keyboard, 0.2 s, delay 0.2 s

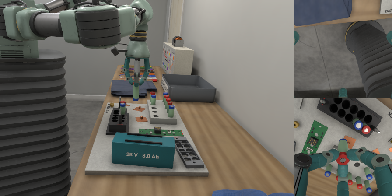R -27 198 808, 1 100 0, -5 0 100, 15, tips 0 -16 145, 13 7 145, -13 7 146. L -212 48 1218, 0 100 0, 47 0 -88, 142, tips 0 82 147, 71 -41 147, -71 -41 147. Base. Camera 379, 2 30 95, 100 -6 0

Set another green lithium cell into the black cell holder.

R> a6 f27 s2 q1 x15 index 2 0 2
